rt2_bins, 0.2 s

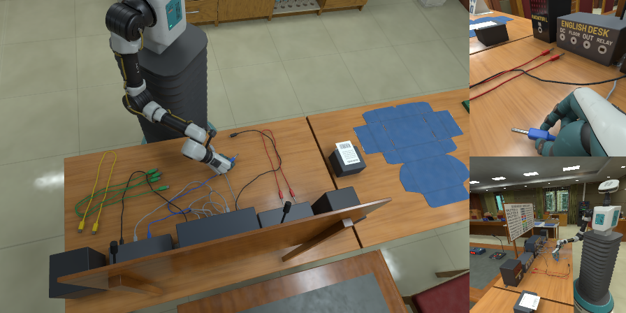R 475 -207 27, 14 60 -79, 97 -24 0, 2, tips 16 33 124, 18 57 125, 6 44 64, -10 41 58, -21 40 52. Base. Camera 702 -746 1231, -17 42 -89, 86 51 8

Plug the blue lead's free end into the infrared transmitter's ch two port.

0 127 124 150 128 128 120 255 128 127 128 127 129 128 128 129 127 127 128 127 128 128 128 128 128 128
